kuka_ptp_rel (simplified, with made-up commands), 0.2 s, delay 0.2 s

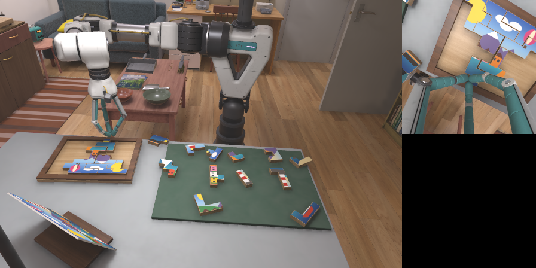R joints 109 83 -95 110 -86 97 -71, 428 -393 69, 0 0 -100, 14 -99 0, 2, tips 0 -8 199, 5 3 200, -8 5 199. Torso joints 275. Base. Camera 1127 24 615, -81 -13 -58, -18 98 4

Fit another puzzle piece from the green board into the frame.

PTP_REL {A1 -0.24, A2 -0.17, A3 0.13, A4 1.38, A5 0.14, A6 -0.21, A7 7.16}
GRIP(32.8)
SET_thumb({thumb_x 0.0, thumb_y -11.4, thumb_z 0.1})
SET_index({index_x 9.8, index_y 5.7, index_z 0.2})
SET_middle({middle_x -9.4, middle_y 5.8, middle_z 0.1})
